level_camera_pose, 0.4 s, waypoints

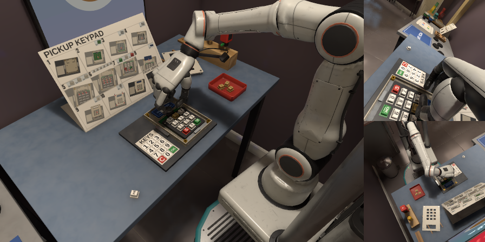R -27 599 622, -4 100 -7, -76 -8 -65, 5, tips 25 48 153, 25 86 155, 9 61 104, -14 57 93, -30 56 83. Base. Camera 1542, 1 73 69, 100 -1 0
R493650406496600493424492435005t500500500i500500500m500500500r500500500l500500500 B500500500

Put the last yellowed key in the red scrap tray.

R495653410498600499404498472005t499498502i499501502m500501502r500500501l500499501
